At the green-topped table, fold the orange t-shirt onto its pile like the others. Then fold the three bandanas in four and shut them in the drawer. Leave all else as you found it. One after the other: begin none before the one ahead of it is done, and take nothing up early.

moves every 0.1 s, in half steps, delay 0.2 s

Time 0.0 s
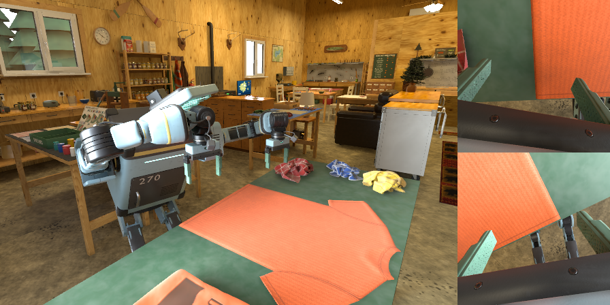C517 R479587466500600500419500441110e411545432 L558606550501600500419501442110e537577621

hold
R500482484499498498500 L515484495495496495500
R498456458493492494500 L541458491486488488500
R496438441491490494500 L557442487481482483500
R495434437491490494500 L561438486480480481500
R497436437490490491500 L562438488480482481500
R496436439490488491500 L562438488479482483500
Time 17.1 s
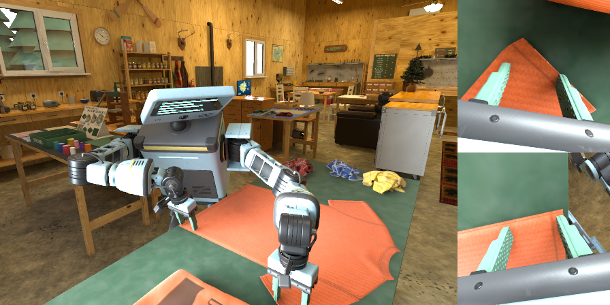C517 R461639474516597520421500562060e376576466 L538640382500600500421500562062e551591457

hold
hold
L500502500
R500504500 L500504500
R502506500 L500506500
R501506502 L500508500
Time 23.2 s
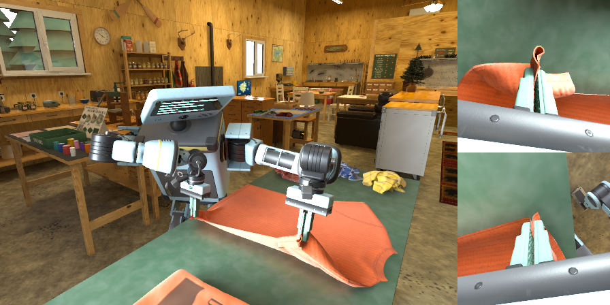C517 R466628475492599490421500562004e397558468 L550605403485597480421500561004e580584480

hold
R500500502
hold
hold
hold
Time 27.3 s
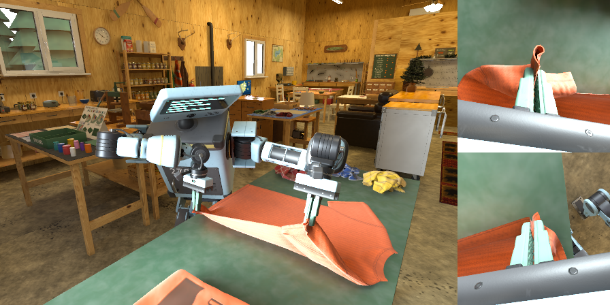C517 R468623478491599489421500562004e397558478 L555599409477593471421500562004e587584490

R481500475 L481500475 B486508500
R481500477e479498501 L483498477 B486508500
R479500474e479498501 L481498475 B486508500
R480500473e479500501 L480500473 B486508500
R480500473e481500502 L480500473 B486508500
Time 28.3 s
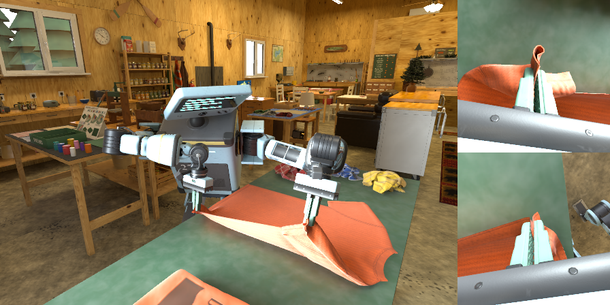C517 R468623478491599489421500562004e397559491 L555599409477593471421500561004e586583491

R481500475 L479500474e478488482 B486508500
R481500475 L481500475 B486508500
R481500475 L481500475 B486507500
R481502475 L483500475 B487507500
R481500477 L481500477 B487507500
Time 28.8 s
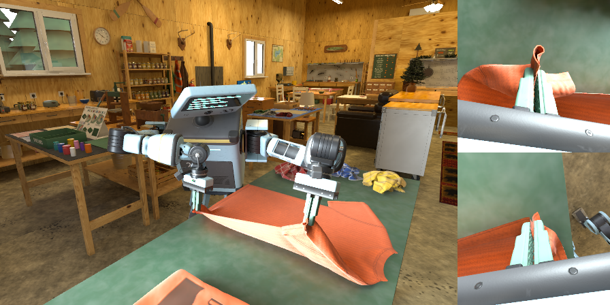C517 R468623478491599489421500562004e399560499 L555599409477593471421500562004e585581493

R483500477 L483500477 B488507500
R484500480 L484500480 B489507500
R484500480 L484498480 B489506500
R486500480 L486500480 B490505500
R487500485 L487500485 B491505500
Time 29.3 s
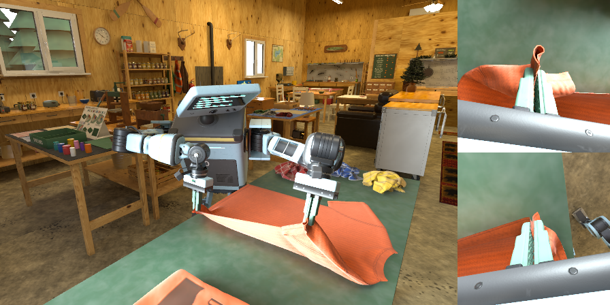C517 R468623478491599489421500562004e400561505 L555599409477593471421500562004e582579494

R487500485 L487500485 B491505500
R489500485e493496502 L489500485 B492505500
R491500487e493496502 L491500487 B493504500
R493500488e493498502 L492500490 B494503500
R492500490 L492500490 B495503500
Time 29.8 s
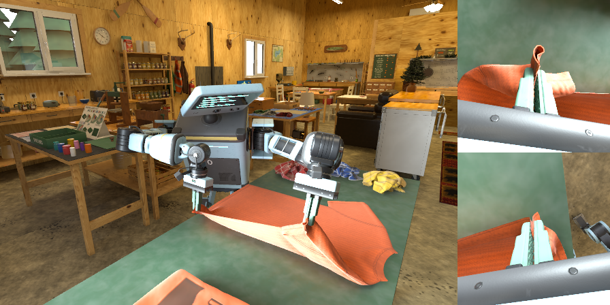C517 R468623478491599489421500562004e401561510 L555599409477593471421500562004e579577496

R494500492 L494500492 B496502500
R497498495 L498498493 B496502500
R497500497 L497500495
hold
hold
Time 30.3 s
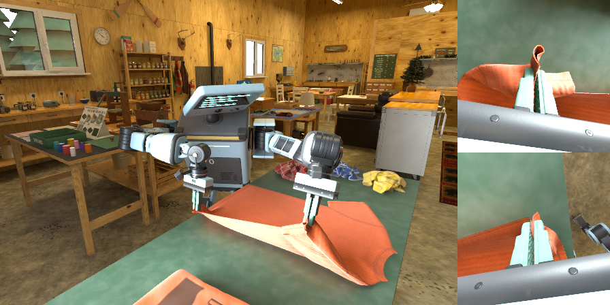C517 R468623478491599489421500562004e403561513 L555599410477593470421500562004e578575497

hold
R500500500 L500500500
hold
hold
hold
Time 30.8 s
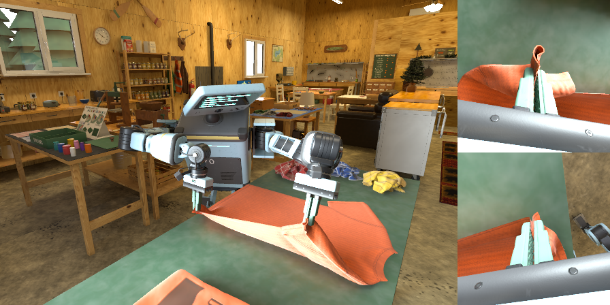C517 R468623478491599489421500562004e402561513 L555599409477593470421500561004e577575497

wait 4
Re497518497
Re496534493
R501500502e497534495 L501500502
R508494510498500501500e505514497 L511496513498500501500
R516488520495500503500 L521490526495500503500
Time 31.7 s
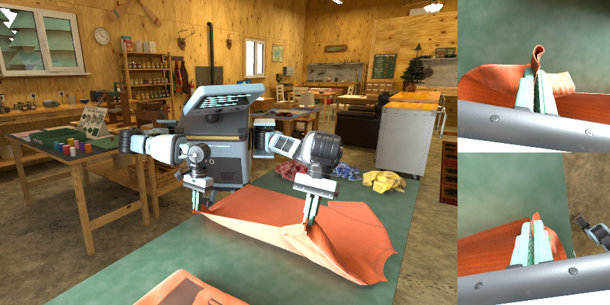C517 R468623478491599489421500562004e402565512 L555599409477593470421500561004e577575497

R521484524495500503500 L525486531495500505500
R521484526497500503500 L525490533497500505500
R519484525497500503500 L524486530495500505500
R521484526495500505500 L524488530495500505500
R521486526 L525488533495502505500
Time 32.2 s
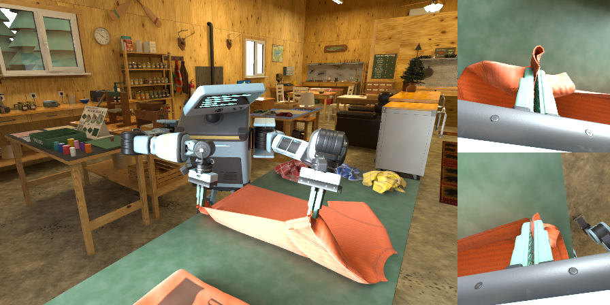C517 R472620483489598486421500562004e405565512 L560596416474591467421500561004e588579502

R521486526497500503500 L525490533495502505500
R519494523495500503500 L525498533495500505500
R518500521495500503500 L527508533495500505500
R517504523495500503500 L528514536495500505500
R517506523495500503500 L528516536495500505500
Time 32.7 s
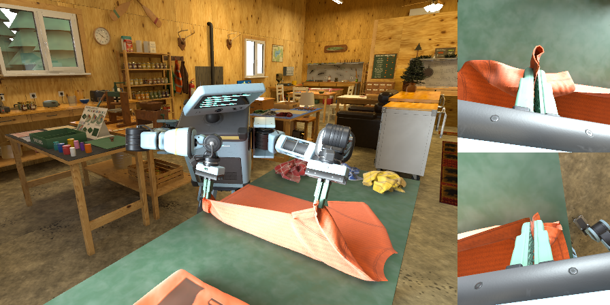C517 R478617490486597482421500562004e410562511 L566594425471588462421500562004e600583510

R517506523497500503500 L528514536495500505500
R517506523497500505500 L528514536495500505500
R515506522495500505500 L528514536495500505500
R515506522495500503500e522490501 L528516536494500507500
R514508520495500503500 L527522533495500505500
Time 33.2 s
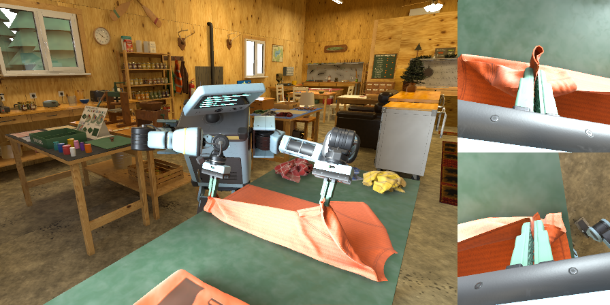C517 R483618496482596478421500562004e416561511 L574598434467584457421500562004e612587523

R512512517495500503500 L525528531495500503500
R511516513497500503500 L524530530495500503500
R511518513497500503500 L523530532495500505500
R511516515495500503500 L525530533
R510514517495500503500 L525530531497500503500
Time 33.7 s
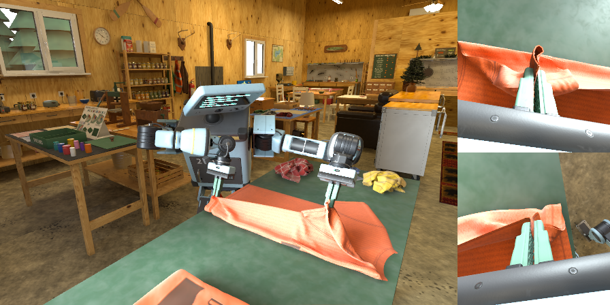C517 R487622501479594473421500562004e423561511 L582605444463580452421500561004e623586542

R511516515495498503500 L525532531495500503500
R511516513495498503500 L525534531495500503500
R507516512497500503500 L521536526497500503500
R506518508497500503500 L516542520
R507518506497500503500 L514546518498500501500
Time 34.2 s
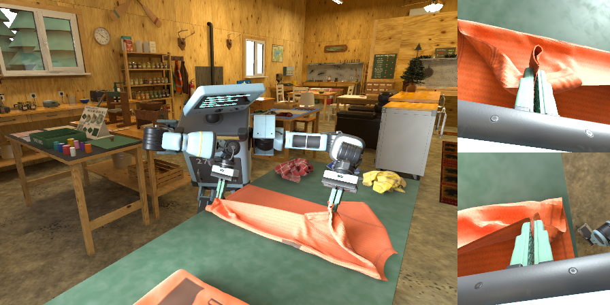C517 R490625505477592469421501561004e428562511 L588613452461577450421500562004e628579554

R504518507495500503500 L514546518
R504518509495500503500 L514544518498500501500
R506518508497500503500 L514544518
R507518506497500503500 L514546518498500501500
R504516507e513516499 L515542516
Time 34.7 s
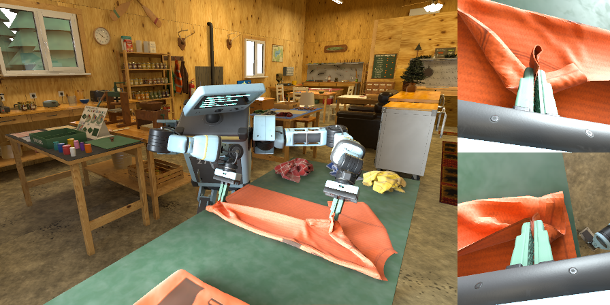C517 R491631507473590466421500561004e434564511 L592626458459575448421500562004e629573561

R503510505498500501500e505514497 L510526511
hold
hold
hold
hold
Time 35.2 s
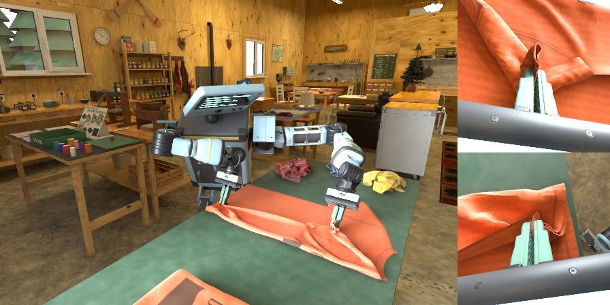C517 R492634508472589464421500561004e435566511 L595633460459574447421500562004e629572562

hold
R493494494 L492486492
R488486489498500501500 L486470482
R485484486495500503500 L483464477
R485486486 L483466477
R485486486497502503500 L484466480
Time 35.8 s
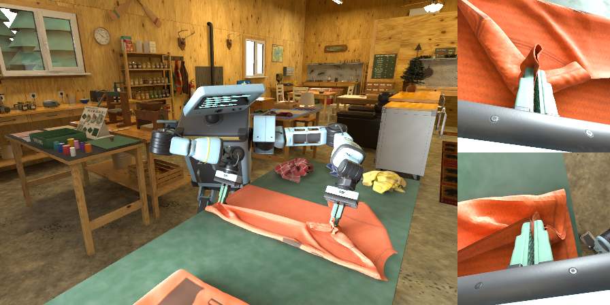C517 R490631506471588462421500561004e433565511 L592628457459575448421500562004e629574561

R485486484497502503500 L484468480
R484490482495500505500 L483476475
R480494481492500506500 L480484473
R476498480490500508500 L478488472
R478500480490500508500 L479492474
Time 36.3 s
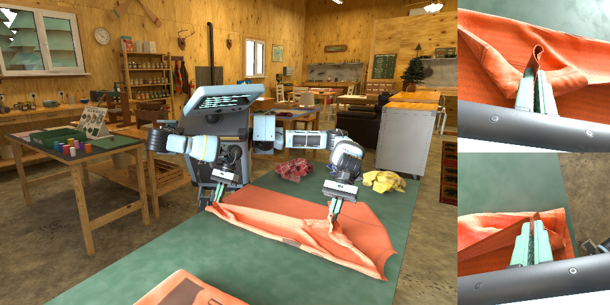C517 R486628502468586460421500562004e431563511 L588621452459575447421500562004e628578556

R486506488493500504500 L489512487
R495514497495500503500 L500536500
R498520501497500503500 L506546508
R500520502497500503500 L506546508
R500518502497500503500 L504546507
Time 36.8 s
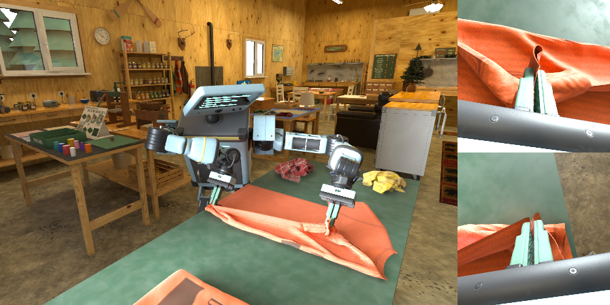C517 R482631499463581454421500562004e431563511 L585626448459574447421500562004e627584552

R498518501497500503500 L505542505
R498512501498500501500 L503526503
hold
R500500500
hold
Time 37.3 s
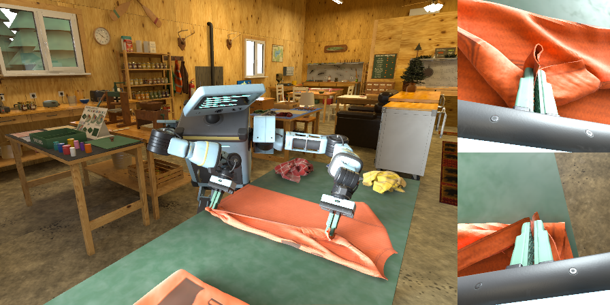C517 R482634499462579452421500562004e433565511 L586634450459574447421500562004e627584553

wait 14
R497492497 L496480493
R495484495 L491460487e497500487
R496480493 L487450485e495500485
R496480493 L487450485e495502485
R494480492 L490452483
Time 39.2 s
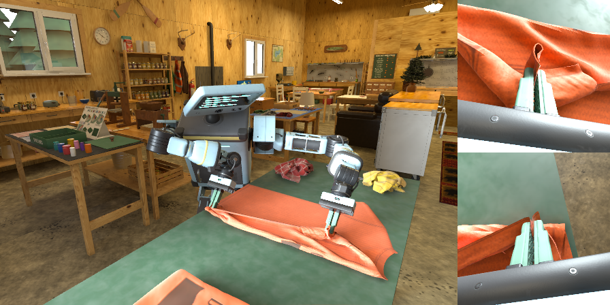C517 R482633499462579452421500562004e432564511 L585630448459575448421500562004e627584551

R494480492 L488452483
R496480493 L487452485
R494482492e489480503 L486454482
R491486487e485482503 L479458474
R486490482 L472464464502500500500
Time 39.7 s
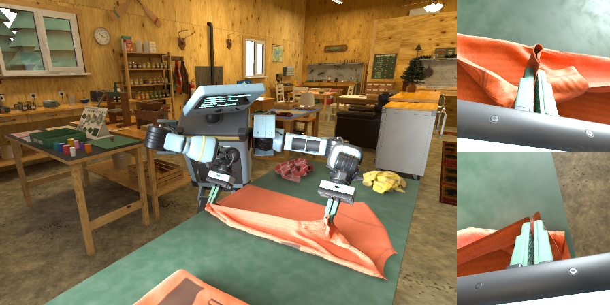C517 R480627497462579452421500562004e429559511 L581615444459574447421500561004e625587545

R484494480 L469468460502500499500
R484496480 L469472458
R484494480500498500500 L469470460500500498500
R484492480 L469468460500500498500
R484492480 L469468460502500499500
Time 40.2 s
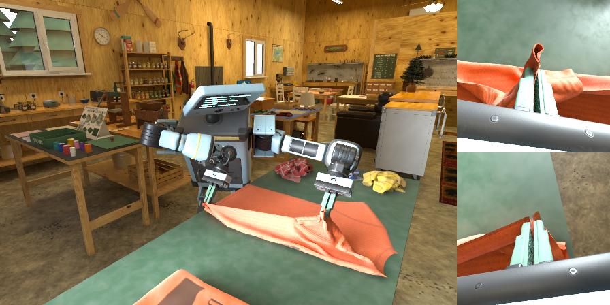C517 R477624492462579452421500562004e425558512 L574607435459575448421500562004e618590533

R484494480 L469472460502500499500
R484502480 L470490462
R486510482 L470508462500500498500
R488512483 L470518462500500498500e471494468
R486512482 L470518462500498498500e467496465
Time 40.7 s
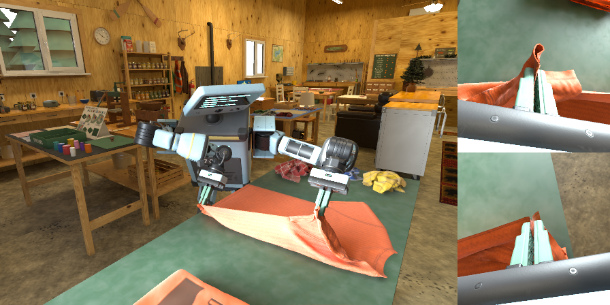C517 R472623487462579452421500561004e420557512 L566600424460577450421499562004e608590518

R486512482 L472516462500498498500e463500464
R486514482 L470516462502500499500
R486512482 L470516462
R487512485 L473516467500500498500
R492508490 L484510480
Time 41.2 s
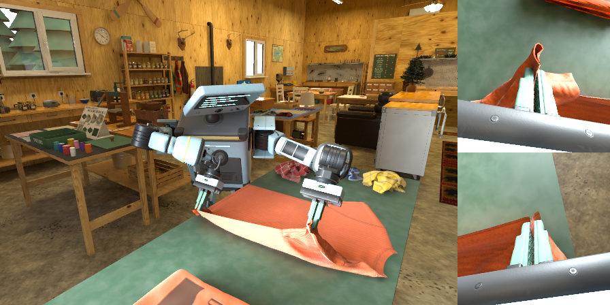C517 R469627482462579452421500561004e417559511 L558605413461578451421499562004e598590509

R499502498
L500500500
hold
hold
hold
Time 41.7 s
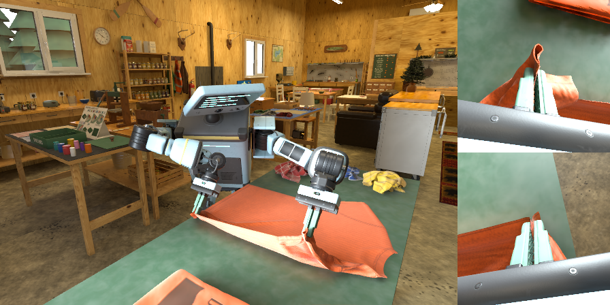C517 R467628480462579452421500561004e415560511 L554607408462579451421500561004e593590505

hold
R506496510 L511494513500500502500
R514494518498500501500 L523488526497500503500
R517492523e522490501 L529488534495500503500
R515492522497502503500 L527488533495500503500
R516492520497502503500 L525488533495500505500
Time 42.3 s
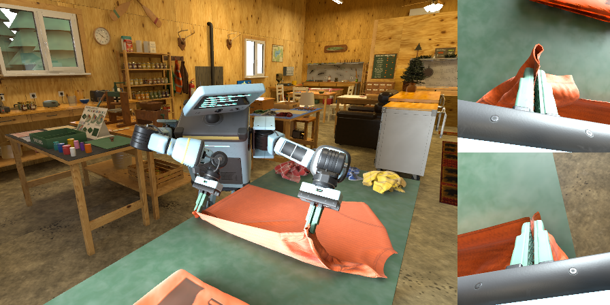C517 R469627482462578451421500561004e417560511 L557606412461577450421500561004e596591508

R516492520498500501500 L525490533
R515496522 L528498536497500503500
R515500522 L532508539495500505500
R515502522 L533512541495502505500
R517502523 L533512543495502505500
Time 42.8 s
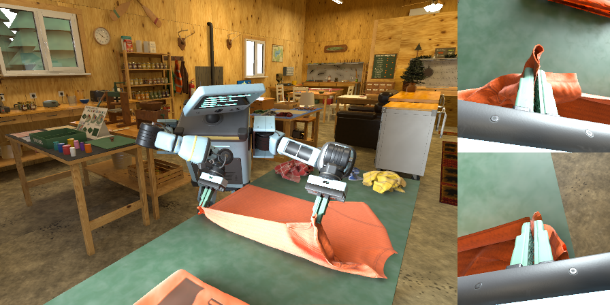C517 R473626488461577449421500562004e422558511 L564604422459574447421500561004e607592518

R516502520 L531510540495500503500
R514502520 L531512540495500503500e538486556
R512504517 L527516535497500503500e532484553
R511506513 L524522530497500503500
R510508511 L523526526497500503500
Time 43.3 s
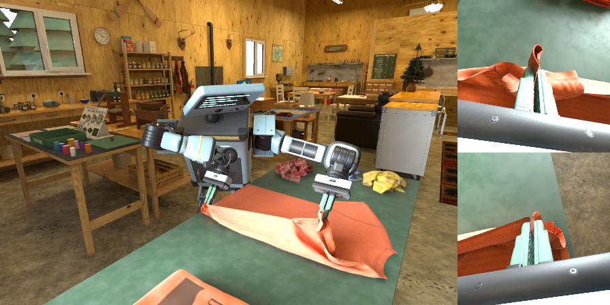C517 R478626494461577449421500562004e427559511 L573607433456569443421500562004e618592533

R509508513 L523526526497500503500
R509508513 L520526527495500503500
R509508513 L520526527
R509506513 L523526526498500501500
R507508512 L523526526497500503500
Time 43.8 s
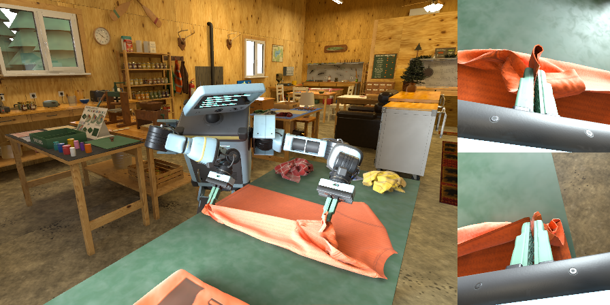C517 R480628497461577449421500562004e431561511 L579614441454566441421500562004e625588545

R508510510 L521532524497500503500
R506512510 L517538523498500501500
R506512508e507518498 L516542520498500501500
R506512508502500499500 L516542520498500501500
R506512508 L516542520498500501500
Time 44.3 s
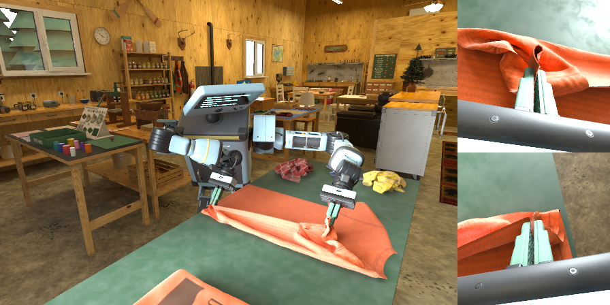C517 R483631500461577449421500562004e434564511 L585624448452563439421500562004e628580555

R506512508 L516538520498500501500
Re500520498 L509524513e501492506
hold
hold
hold
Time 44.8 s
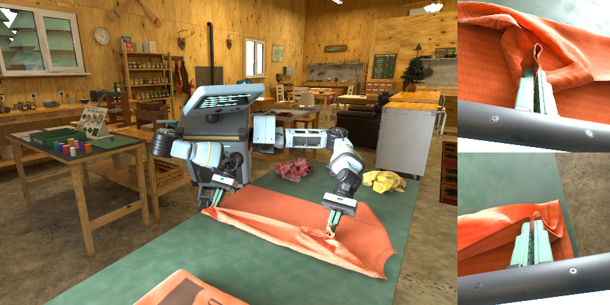C517 R484634502461578450421500562004e435568511 L588632452451562438421500562004e629577558

R500500502 L502500500
hold
hold
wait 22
R500504500505500497531e498492500 L501504502502498499531
R501506502507500496500e492492500 L503508503505498497500
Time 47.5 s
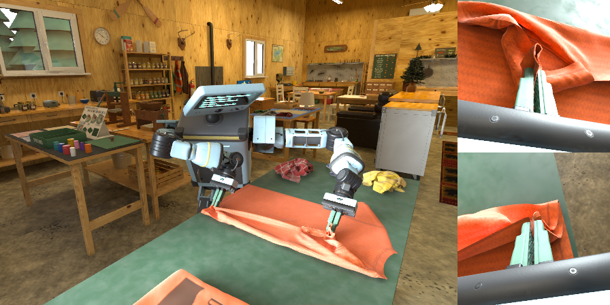C517 R484634502461578450421500562004e435568510 L588632452451562438421500562004e629577558

L503506503503500497500
hold
hold
R500500500500500498500
R500502502503500497500e496490499 L500502502502500499500
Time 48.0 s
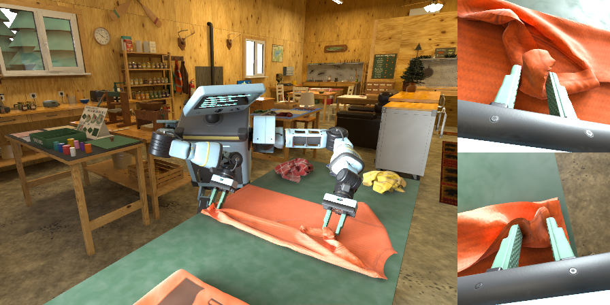C517 R484634502463580453421500562035e434567510 L588633452453564439421500561035e629577558

R500504502505500495500e496488499 L500506502507500496500
R501506504507500496500e492496498 L501508502508500494500
R501508506510500494500 L505508503508500494500
R505504512510500492500 L511506513508500494500
R510502517510500492500 L520502521510500494500
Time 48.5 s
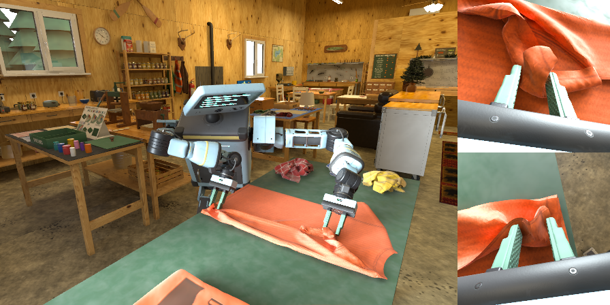C517 R484636503466584457421500562035e432566510 L589635453456569443421500561035e629578557

R515502522510500492500 L523504524510500492500
R515502522513500491500 L525504525510500492500
R513502522513500491500 L523506524510500492500
R513502522513500491500 L523506524510500492500
R514502520513500491500 L523506526510500492500
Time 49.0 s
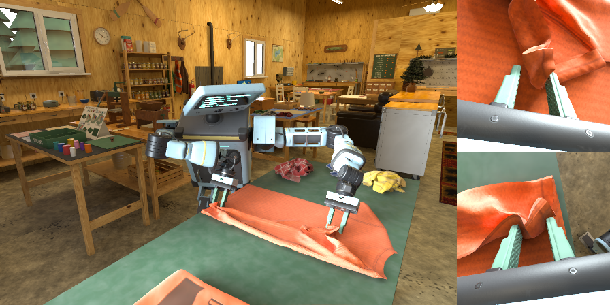C517 R487636508473590465421500562035e430568510 L594636458460576449421500561035e629574559

R516502520513500491500 L524504526510500492500
R515502522513500491500 L528502527510502492500
R517500523513500489500e498508500 L532500530513500491500
R519500525513500489500e496506499 L531500532513500491500
R519500525515500489500 L531500532513500491500
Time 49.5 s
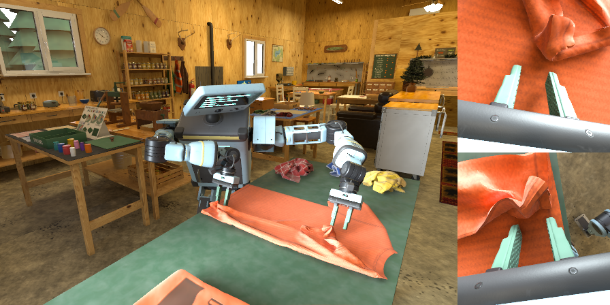C517 R492637514483596478421500562035e428572509 L602637466467584458421500561035e629568563

R519500523515500489500 L534500531513500491500
R516498520515500489500 L532498530513500491500
R511484515513500491500 L521482524510500492500
R506472510508500494500 L511466513510500492500e500494508
R503466505507500496500 L506458508510500492500e501498506
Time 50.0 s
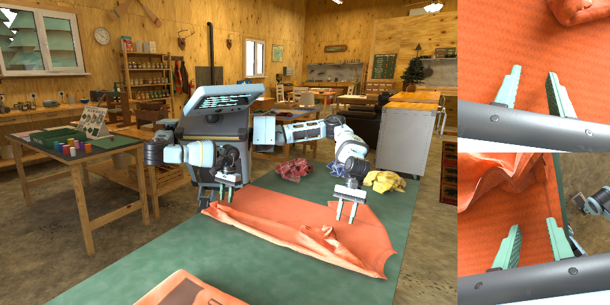C517 R497635520492599490421500562035e426575509 L611635474475591467421500561035e628563566

R503464505507500496500 L506458508510500494500e500496502
R503464503508500494500 L506460508510500494500e498492500
R503464503508500494500 L506458508508500494500
R503464505507500496500 L506458510510502492500
R503466505505500495500 L506460510510500494500
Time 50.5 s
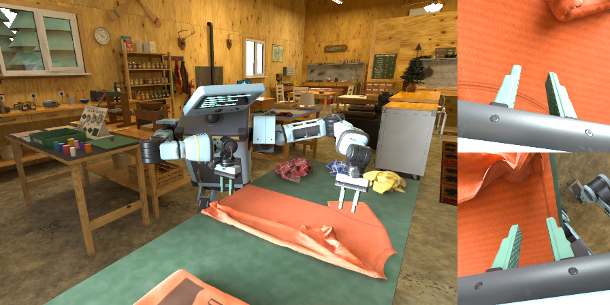C517 R498625521498600497421500562035e423573509 L612624477481595475421500561035e628561566

R503480503 L505478505505500497500
R502494500502500499500
L500500500
R500500500
L500500500
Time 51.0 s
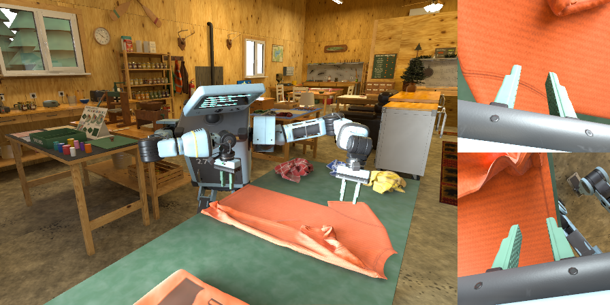C517 R498621522500600500421500562035e423572509 L613618478484596479421500561035e628560566

hold
R497500497500494500504 L495500495502492499506
R492500492500482500500 L487500487504478499500
R487500487500474500505 L478500482506470499509
R485498486500470500500 L476498480507468498500
R486498488500470500504 L476498480507468498506
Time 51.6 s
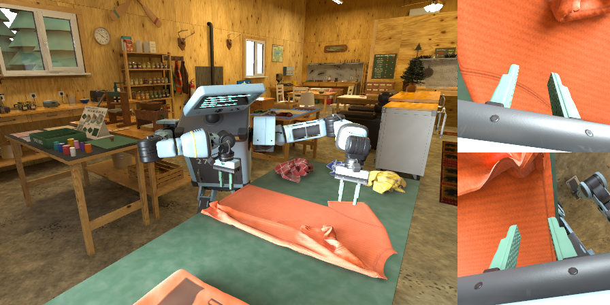C517 R497621521500600500416500554044e422572509 L611618476486597480415499553046e628562564

R488498489500470500500 L476500480509468498500
R487498487500472500504 L478500482508468500506e492622447
R487500487500472502500 L480502481506468499500
R486500488498470501505 L476498480507468498505
R486500488498470500500 L474498481507468498500
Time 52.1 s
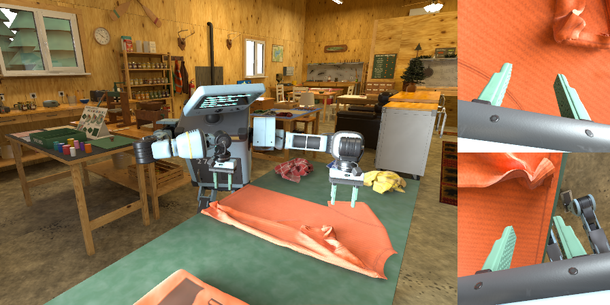C517 R493620517500600500404500529052e418573509 L605618471493598483403498524058e628582553

R486498488500472500504 L476498482507468498506e477524451
R486498488500472500500 L476498480507468498500e480510456
R487498487500472500504 L476498480507468498506e479504458
R487498487500470500500 L476498482507468498500e480502462
R488500489500470500500 L479500485506470499500e485496470
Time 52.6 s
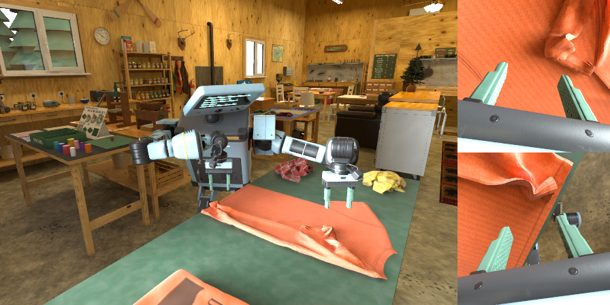C517 R489620514500600499400500501065e414574509 L598617466500599488400499493075e621594540

R492506492500472500500 L484506488506472501500e491492479
R494508492500472500500 L488508489503474503500e495488486
R494508492500472500500 L488508489501476502500e496492491
R494508492500472500500 L490508491502474500500e496492491
R494508492500470500500 L490508491504474501500e496490491
